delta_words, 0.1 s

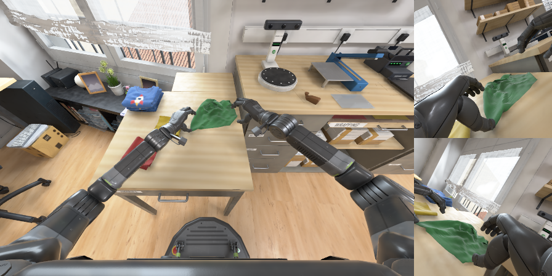R 139 461 492, -43 78 46, -34 -61 71, 56, tips 15 11 124, 21 82 125, 4 83 125, -13 83 122, -27 86 109. L -77 516 494, 43 74 51, -20 63 -75, 69, tips 15 -5 125, 21 -89 125, 4 -89 125, -13 -89 122, -28 -91 108. Base. Head 0 49. Camera 1338, 0 80 60, 100 0 0

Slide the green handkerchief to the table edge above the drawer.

R left 2 down 2 away 2 open 1t500500500i500500500m500500500r500500500l500500500 L down 2 away 1 open 5t500505500i500500500m500499500r500500500l501500500
